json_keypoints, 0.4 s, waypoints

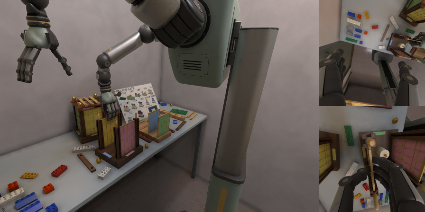R 535 5 212, -15 3 -99, -98 14 15, 0, tips 0 -10 145, 23 7 147, 0 8 146, -23 8 147. L 503 313 497, 1 0 -100, 0 -100 0, 126, tips 0 76 145, 23 -74 147, 0 -74 147, -23 -74 147. Base. Camera -96 644 604, 42 -84 -34, -89 -46 4
{"right": {"points": [552.5, 2.1, 330.9, 544.4, 3.9, 210.7, 524.8, 6.6, 213.8], "thumb": [0.0, -10.1, 144.5], "index": [23.0, 7.2, 146.7], "middle": [0.0, 7.6, 146.2], "ring": [-23.0, 7.9, 146.8]}, "left": {"points": [501.8, 313.9, 617.3, 502.9, 240.3, 497.6, 502.9, 386.4, 496.9], "thumb": [0.0, 75.7, 144.9], "index": [23.0, -74.0, 146.6], "middle": [0.0, -74.0, 146.6], "ring": [-23.0, -74.0, 146.6]}, "base": [0.0, 0.0, 0.000]}

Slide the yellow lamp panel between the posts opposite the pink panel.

{"right": {"points": [551.7, 2.2, 330.8, 545.5, 3.8, 210.4, 522.2, 7.1, 214.0], "thumb": [0.0, -12.1, 144.8], "index": [23.0, 9.3, 147.0], "middle": [0.0, 9.7, 146.4], "ring": [-23.0, 9.9, 147.0]}, "left": {"points": [502.1, 313.7, 617.1, 503.1, 240.2, 497.4, 503.1, 386.3, 496.8]}, "base": [-0.1, -0.1, 0.000]}
